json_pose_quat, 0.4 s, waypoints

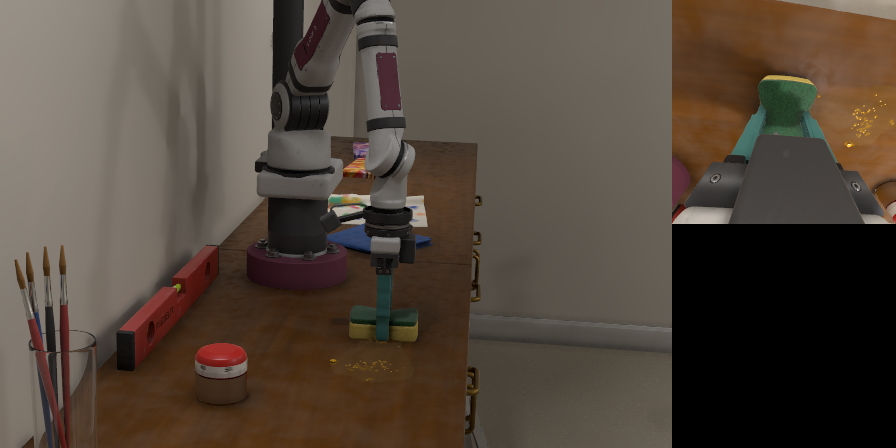R 173 -263 13, 0 0 -100, 3 -100 0, 46. Camera 289 -1694 509, -13 96 -24, 99 14 3
{"arm": {"position": [0.173, -0.263, 0.013], "rotation": [0.002, 1.000, 0.016, 0.001], "gripper": 0.046}}

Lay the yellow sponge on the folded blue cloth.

{"arm": {"position": [0.172, -0.262, 0.012], "rotation": [-0.001, 1.000, 0.015, 0.001], "gripper": 0.044}}
